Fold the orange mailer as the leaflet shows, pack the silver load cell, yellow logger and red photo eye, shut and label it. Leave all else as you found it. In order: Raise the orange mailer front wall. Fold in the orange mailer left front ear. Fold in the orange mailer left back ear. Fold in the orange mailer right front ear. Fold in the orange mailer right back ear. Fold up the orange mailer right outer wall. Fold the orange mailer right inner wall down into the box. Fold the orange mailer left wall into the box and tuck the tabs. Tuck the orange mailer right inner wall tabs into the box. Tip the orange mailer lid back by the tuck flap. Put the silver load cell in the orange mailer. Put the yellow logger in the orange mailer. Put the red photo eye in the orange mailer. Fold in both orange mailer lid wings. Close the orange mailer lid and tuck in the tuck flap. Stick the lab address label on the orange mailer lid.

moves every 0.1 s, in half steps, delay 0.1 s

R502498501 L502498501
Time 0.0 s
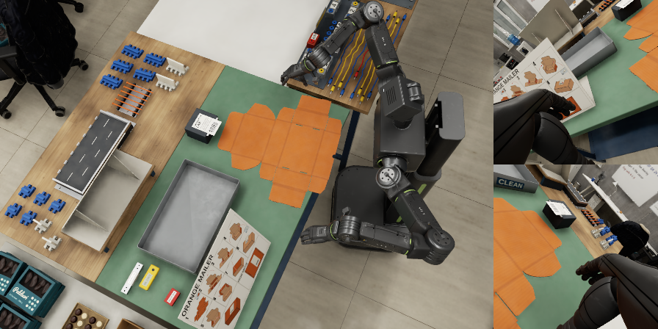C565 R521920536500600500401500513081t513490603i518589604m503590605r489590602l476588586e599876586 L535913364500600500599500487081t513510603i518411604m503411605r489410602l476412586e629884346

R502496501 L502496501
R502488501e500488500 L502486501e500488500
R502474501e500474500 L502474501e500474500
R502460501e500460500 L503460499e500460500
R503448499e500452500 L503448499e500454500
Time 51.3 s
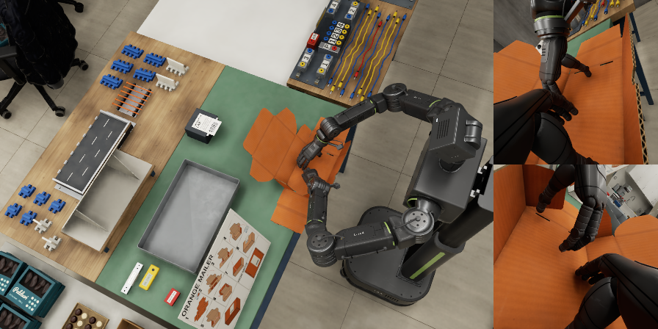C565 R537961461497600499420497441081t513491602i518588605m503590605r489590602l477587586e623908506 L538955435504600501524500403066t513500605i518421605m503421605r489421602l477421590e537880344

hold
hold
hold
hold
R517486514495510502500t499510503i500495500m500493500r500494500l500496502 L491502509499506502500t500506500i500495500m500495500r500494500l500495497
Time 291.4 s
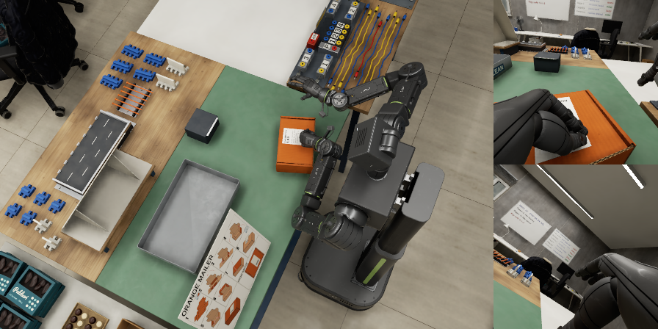C565 R522919526432564536449424539081t512490603i517586605m503590605r489590603l477586587e634884512 L534940487510570571599500486000t512466604i518459605m503459605r490458602l479457591e527929384

hold
R502498496
hold
hold
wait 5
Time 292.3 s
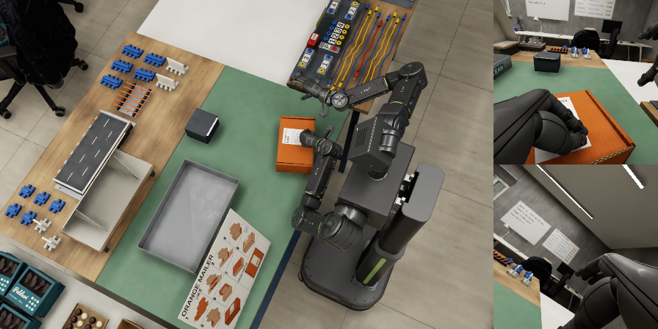C565 R523919526432564536449424539081t512490603i517587605m503590605r489590603l476587586e635884512 L534940487510570571599500486000t512466604i518459605m503459605r490458602l479457591e527929384

hold
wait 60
L493490496t500498499i500498500m500499500r500498501l498498501
L485476490t500512502i502484504m499485504r498486504l495487503
L465452469502510501500t500534502i503465503m499467504r498466503l495470501
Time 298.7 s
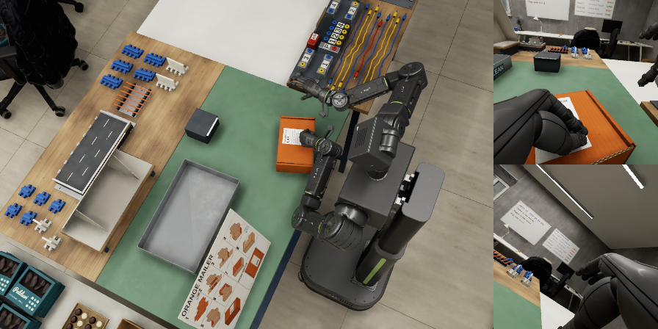C565 R523919526432564536449424539081t512490603i517588605m503590605r489590603l476587586e635884512 L533939487510570571599500486000t512467604i518459605m503458605r490457603l478455592e527929384

L449436443502520501500t500543499i500455499m500459501r499457499l500463495
R500496496 L438434418502526501500t501533496m501470498r501468497l502472492e414486423
L439438403500524500500i497482495m501482496l502487495e407476412
L443446396500522500500m500491497r501494498l501493496e413472402
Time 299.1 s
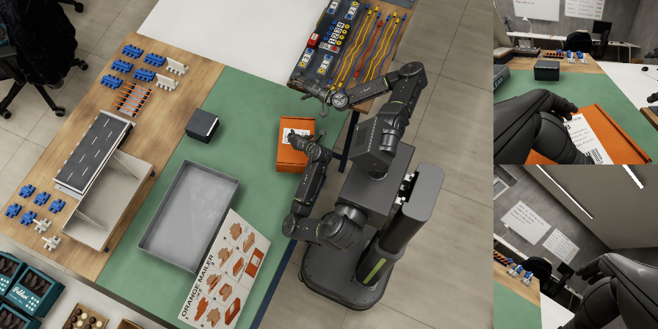C565 R523919526432564536449424539081t512490603i517588605m503590605r489590603l476587586e635883512 L525929477518569570597500475080t512508604i519414606m503417607r489414604l476418589e518928376

L448450391500518500500e425470395
L451454391500518500500t501500500e436466387
L452456396500516500500t500499500i500497499e447462389
L467470427e465470422
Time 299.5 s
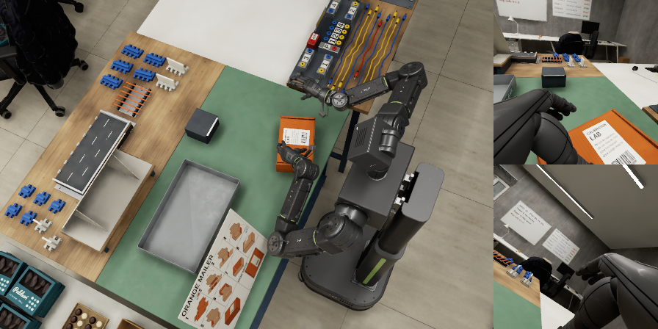C565 R523919526432564536449424539081t512490603i517588605m503590605r489590603l476587586e635883512 L516920458525569567593500464081t513511603i517414605m503410605r489410602l477415587e504923358

L483484461
hold
hold
hold
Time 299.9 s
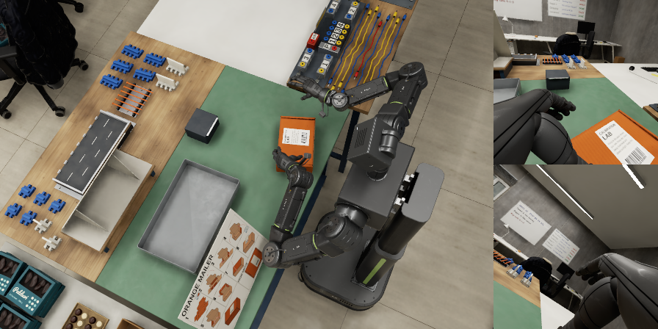C565 R523919526432564536449424539081t512490603i517588605m503590605r489590603l476587586e635883512 L513918452528569566592500461081t513510603i518412604m503410605r489410602l477414587e500920348

R502498496
hold
L500500496
L498500495
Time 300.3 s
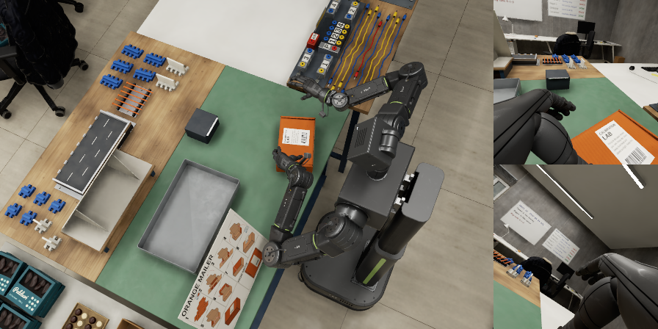C565 R523919526432564536449424539081t512490603i517588605m503590605r489590603l476587586e635883512 L512918452528569566592500461081t512510603i518412604m503410605r489410602l477414587e499919348

hold
hold
L499500497
hold
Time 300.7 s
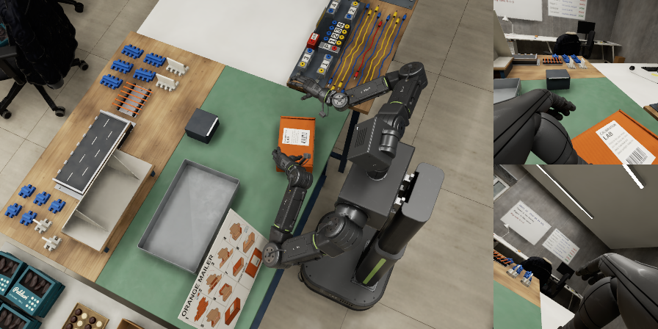C565 R523919526432564536449424539081t512490603i517588605m503590605r489590603l476587586e635883512 L512918451528570566592500461081t512510603i518412604m503410605r489410602l477414587e499919348

hold
hold
hold
hold
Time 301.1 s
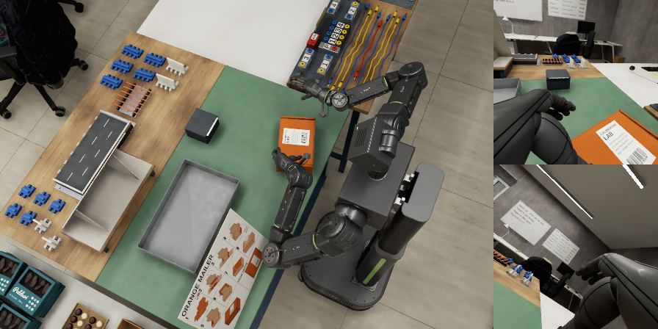C565 R523919526432564536449424539081t512490603i517588605m503590605r489590603l476587586e635883512 L512918451528570566592500461081t512510603i518412604m503410605r489410602l477413586e499919347

hold
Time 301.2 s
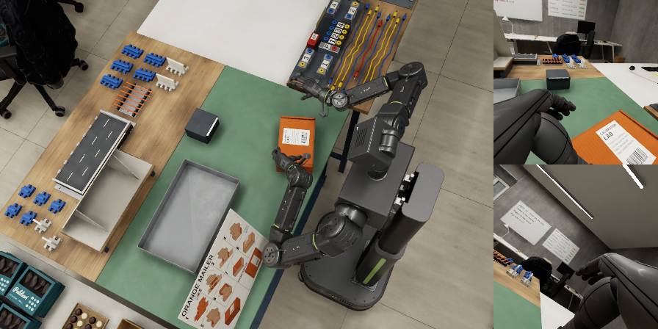C565 R523919526432564536449424539081t512490603i517588605m503590605r489590603l476587586e635883512 L512918451528570566592500461081t512510603i518412604m503410605r489410602l477413586e499919347

hold
hold
hold
hold
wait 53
done
